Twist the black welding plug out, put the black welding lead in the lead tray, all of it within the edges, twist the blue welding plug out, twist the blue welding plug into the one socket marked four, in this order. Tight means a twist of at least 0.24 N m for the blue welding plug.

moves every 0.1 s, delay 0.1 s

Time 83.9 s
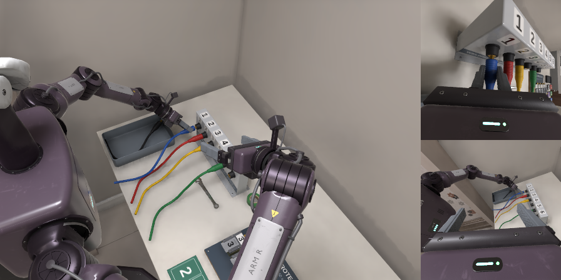C550 R510654378444544570583533546110e503648268 L483789504576563481536436432023e395690469

L489486490502500502500
L491475489505500503500
L495468485507500504500
L502470478506501504500
L510477469504501503500e494481505
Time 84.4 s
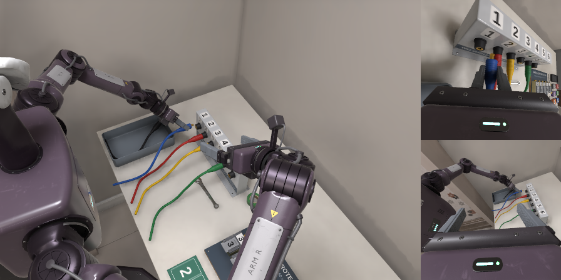C550 R509654378444544570583533546110e503648268 L479778498573568488540444427023e383678474

L518487459503500502500
L523494454
L524498450
L523501451
L520506458498500500500
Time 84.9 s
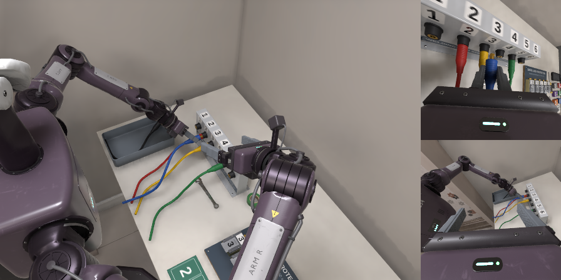C550 R510654378444544570583533546110e503649268 L491773475571570490541448425023e383673475

L517512466497500499500
L512522478495500498500
L509528489494500497500
L507525496495500497500
L506518499497500498500
